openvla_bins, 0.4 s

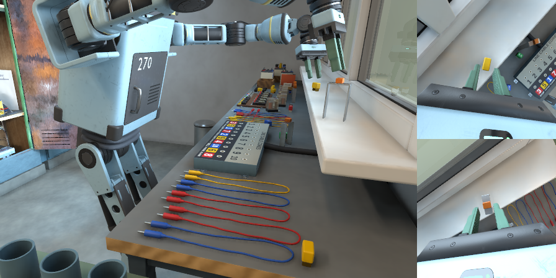R 308 -174 687, 25 96 11, -57 24 -78, 32. L 423 -255 1153, 11 99 -12, -97 8 -24, 29. Base. Camera 347, 2 -95 -32

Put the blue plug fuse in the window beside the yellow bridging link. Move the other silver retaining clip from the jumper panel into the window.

120 118 160 124 132 126 73 98 125 141 130 122 128 68 128 128 128
